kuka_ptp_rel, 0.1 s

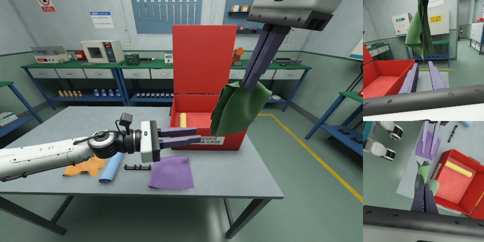R joints 134 33 -99 79 -56 104 -56, 461 -169 1212, 10 10 -99, 96 26 13, 3. L joints 75 52 -89 119 -21 8 -83, 449 -43 1048, 25 -96 -10, -97 -25 0, 29. Torso joints 332. Base. Head 0 36. Camera 158 0 1317, 81 0 -59, 0 -100 0

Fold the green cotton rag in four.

R: GRIP(0.0)
L: PTP_REL {A1 0.57, A2 -1.45, A3 -0.45, A4 -0.86, A5 -0.05, A6 -0.61, A7 0.37}
